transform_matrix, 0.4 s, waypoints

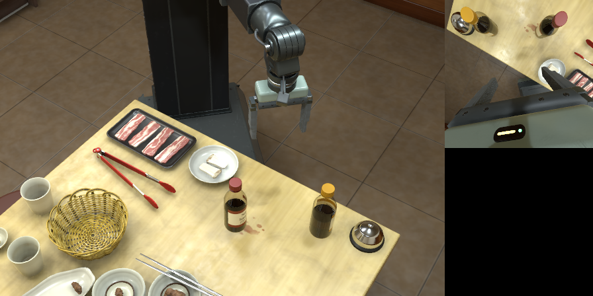R 671 133 220, 0 0 -100, 0 -100 0, 110. Camera 1595 -144 1220, -66 10 -74, 17 99 -2
matrix: 1.000 0.001 0.000 0.671 0.001 -1.000 -0.001 0.133 0.000 0.001 -1.000 0.220; gripper: 0.110

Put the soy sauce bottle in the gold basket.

matrix: 1.000 0.000 0.000 0.777 0.000 -1.000 0.000 0.009 0.000 0.000 -1.000 0.219; gripper: 0.090
